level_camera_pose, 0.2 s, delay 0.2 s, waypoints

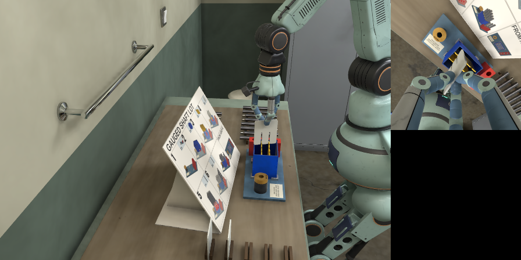R 204 516 1015, -1 100 -1, -9 1 100, 0, tips 0 -10 147, 6 4 146, -6 4 146. Base. Camera 750, -1 47 88, 100 3 0
R551629504499600499491501600000t500500500i500500500m500500500 B500500500

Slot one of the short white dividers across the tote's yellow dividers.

R555635519500600501515499599000t500515492i486488490m512489491
